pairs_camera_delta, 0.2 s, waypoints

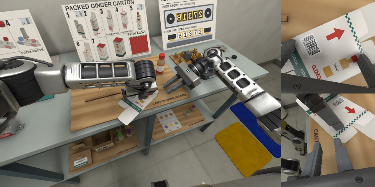R 117 -21 534, -78 57 28, -33 -74 59, 22. L -9 4 546, -9 30 95, 97 -19 15, 110. Base. Head -9 51. Camera 452, 0 -63 -78

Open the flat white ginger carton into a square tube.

R: position x=+0 y=+0 z=+0 | L: position x=+1 y=+2 z=+0 rotation rx=+0.0 ry=+5.7 rz=+7.0 | base forward=+0 left=+0 turn_left=+0.0 | head pan=+0.1 tilt=-0.1
